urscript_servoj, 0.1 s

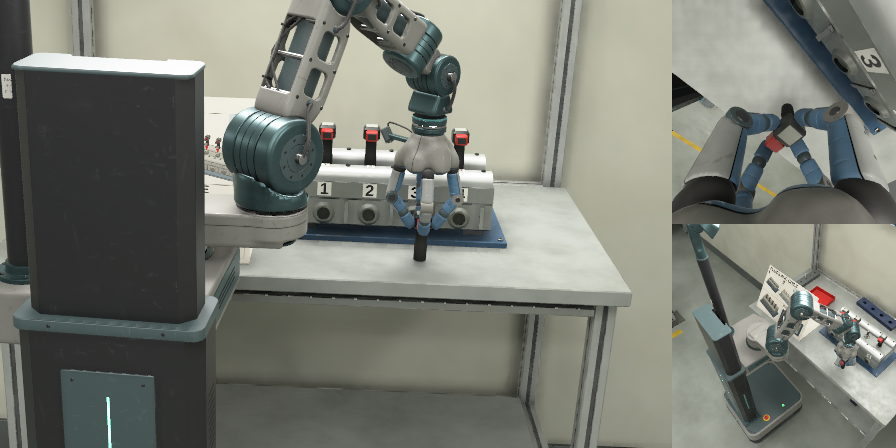R joints 85 -44 18 114 0 49 45, 341 -396 84, 0 0 -100, 7 -100 0, 25, tips 0 -21 157, 31 0 157, 0 23 157, -33 0 157. Torso joints 578. Base. Camera -1333 -370 660, 94 7 -33, 9 -100 4
servoj([1.4874, -0.7764, 0.3086, 1.9853, 0.0003, 0.8476, 0.7906])
rq_move(216)
set_thumb([0.000, -0.021, 0.157])
set_index([0.031, 0.000, 0.157])
set_middle([0.000, 0.023, 0.157])
set_ring([-0.033, 0.000, 0.157])
set_torso([0.578])
set_base([0.000, 0.000, 0.0000])

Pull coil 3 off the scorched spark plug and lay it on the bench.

servoj([1.4864, -0.7757, 0.3174, 1.9928, 0.0011, 0.8292, 0.7906])
rq_move(239)
set_thumb([0.000, 0.010, 0.137])
set_index([-0.013, 0.000, 0.128])
set_middle([0.000, -0.020, 0.126])
set_ring([0.012, 0.000, 0.128])
set_base([0.000, 0.000, -0.0001])
